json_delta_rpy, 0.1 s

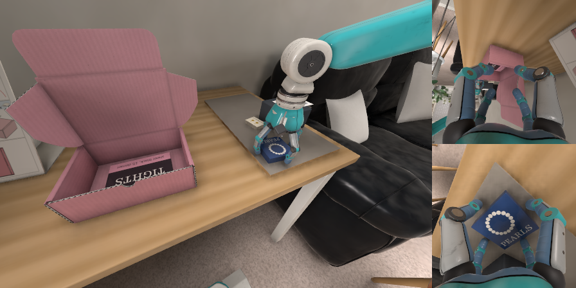R 357 -326 771, -1 -1 -100, 98 -18 -1, 95, tips 0 -54 123, 54 0 123, 0 54 124, -54 0 123. L 389 259 906, 25 -60 -76, 46 76 -45, 50, tips 0 32 123, 31 0 123, 0 -32 123, -32 0 123. Base. Head -26 39. Camera 153 -38 1035, 69 -34 -63, -44 -90 0

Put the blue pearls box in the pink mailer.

{"right": {"position": {"x": 0.0, "y": -0.1, "z": -2.7}}}
